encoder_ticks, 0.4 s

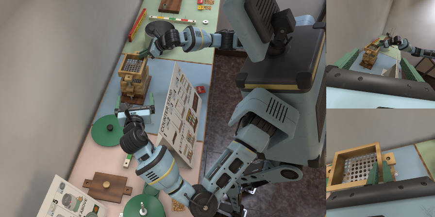R joints 84 15 -52 77 -153 62 33, 730 -66 200, 76 24 -61, 29 -96 -1, 12. L joints 44 59 10 106 -58 63 -38, 504 342 394, 50 -85 -13, -85 -51 8, 110. Torso joints 426. Base. Camera 77 925 1220, 29 -55 -78, -89 -46 -1
3005,2219,1451,2929,311,2749,2420,12,2551,2717,2163,3252,1389,2769,1612,110,426,0,0,2048

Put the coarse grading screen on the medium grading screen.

2992,2218,1448,2920,302,2730,2423,0,2551,2717,2162,3252,1388,2769,1612,110,426,0,0,2048
